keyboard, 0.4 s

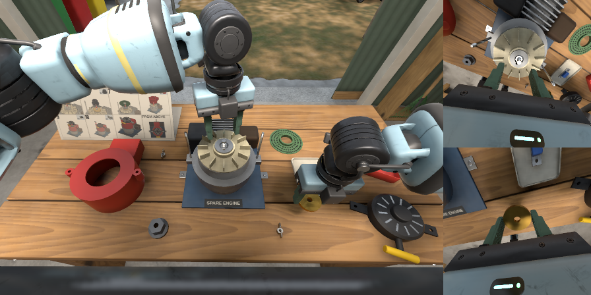R 217 447 190, 1 100 0, 100 -1 -1, 55. L 3 327 305, 0 100 -2, 97 0 25, 53. Base. Head 0 52. Camera 543, 0 79 62, 100 0 0

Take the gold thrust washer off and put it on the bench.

R> d49 f58 s29 x16 L> d3 f8 w3
